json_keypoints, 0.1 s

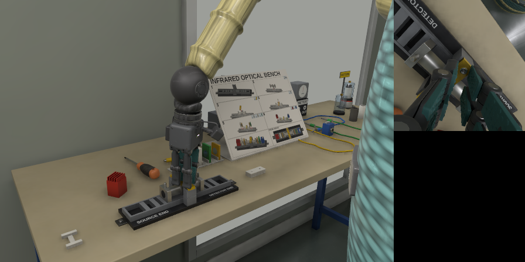R 555 -308 79, 7 0 -100, -7 100 0, 16. Camera 213 299 433, 43 -85 -32, -89 -45 0
{"arm": {"points": [546.0, -308.6, 198.9, 555.9, -326.2, 79.2, 553.3, -290.4, 79.1]}}

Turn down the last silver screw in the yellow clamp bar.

{"arm": {"points": [544.7, -305.6, 199.6, 560.4, -318.2, 79.9, 544.6, -286.0, 79.8]}}
